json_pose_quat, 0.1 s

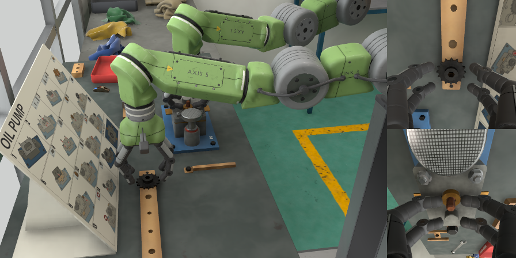R 491 -115 74, 0 -30 -95, 100 1 0, 23, tips 18 -19 131, 18 20 130, -18 20 130, -18 -20 130. L 608 119 39, 0 0 -100, 100 1 0, 53, tips 19 35 146, 18 -34 146, -18 -34 146, -18 35 146. Base. Camera 584 834 606, -10 -84 -54, -99 12 -2
{"right": {"position": [0.491, -0.115, 0.074], "rotation": [0.107, 0.697, 0.701, -0.107], "gripper": 0.023, "thumb": [0.018, -0.019, 0.131], "index": [0.018, 0.020, 0.130], "middle": [-0.018, 0.020, 0.130], "ring": [-0.018, -0.020, 0.130]}, "left": {"position": [0.608, 0.119, 0.039], "rotation": [0.000, -0.704, -0.710, 0.003], "gripper": 0.053, "thumb": [0.019, 0.035, 0.146], "index": [0.018, -0.034, 0.146], "middle": [-0.018, -0.034, 0.146], "ring": [-0.018, 0.035, 0.146]}, "base": [0.000, 0.000, 0.000]}

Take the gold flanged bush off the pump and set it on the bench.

{"right": {"gripper": 0.020, "thumb": [0.018, -0.022, 0.131], "index": [0.018, 0.015, 0.130], "middle": [-0.018, 0.015, 0.130], "ring": [-0.018, -0.015, 0.130]}, "left": {"position": [0.608, 0.119, 0.071], "rotation": [0.001, -0.704, -0.710, 0.003], "gripper": 0.054, "index": [0.018, -0.036, 0.146]}}
